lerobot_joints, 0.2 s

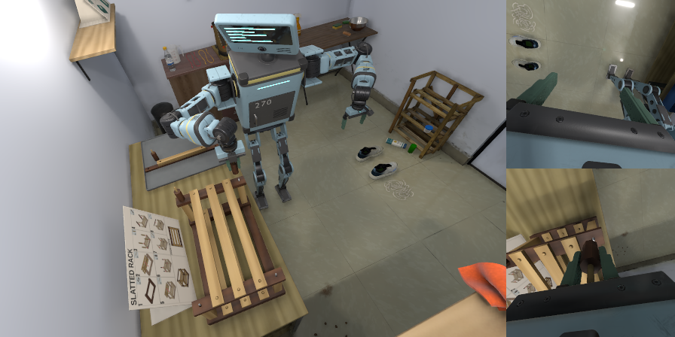R joints 110 54 -77 100 95 -106 -133, 473 -311 321, -1 0 -100, 1 100 0, 29. L joints 116 101 -116 135 -103 80 -145, 261 435 135, 0 0 -100, 0 -100 0, 110. Torso joints 482. Base. Camera 1133 -357 1084, -63 12 -77, 30 95 -9
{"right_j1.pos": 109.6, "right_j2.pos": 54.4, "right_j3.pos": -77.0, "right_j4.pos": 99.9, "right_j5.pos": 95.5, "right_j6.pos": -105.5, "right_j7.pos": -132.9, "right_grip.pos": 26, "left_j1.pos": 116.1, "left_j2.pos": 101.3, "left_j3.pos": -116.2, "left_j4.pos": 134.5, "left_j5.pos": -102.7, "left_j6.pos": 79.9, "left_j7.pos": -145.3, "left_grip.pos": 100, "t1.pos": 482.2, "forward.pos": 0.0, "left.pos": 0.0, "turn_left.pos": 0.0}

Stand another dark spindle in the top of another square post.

{"right_j1.pos": 109.6, "right_j2.pos": 53.1, "right_j3.pos": -76.9, "right_j4.pos": 99.0, "right_j5.pos": 95.2, "right_j6.pos": -105.6, "right_j7.pos": -134.5, "right_grip.pos": 0, "left_j1.pos": 116.1, "left_j2.pos": 101.3, "left_j3.pos": -116.2, "left_j4.pos": 134.6, "left_j5.pos": -102.7, "left_j6.pos": 79.9, "left_j7.pos": -145.3, "left_grip.pos": 100, "t1.pos": 482.2, "forward.pos": 0.1, "left.pos": 0.0, "turn_left.pos": 0.0}
